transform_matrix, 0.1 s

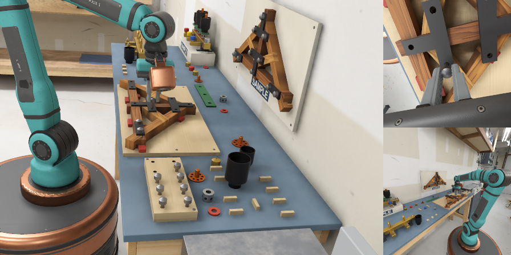R 343 -260 85, 0 0 -100, 98 -22 0, 16. Base. Camera -62 -1352 560, 41 80 -44, 91 -40 10
matrix: 0.218 0.976 -0.002 0.343 0.976 -0.218 0.003 -0.260 0.002 -0.003 -1.000 0.085; gripper: 0.016
base: 0.000 0.000 0.000

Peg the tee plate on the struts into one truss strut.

matrix: 0.219 0.976 0.000 0.343 0.976 -0.219 0.002 -0.260 0.002 -0.001 -1.000 0.075; gripper: 0.000
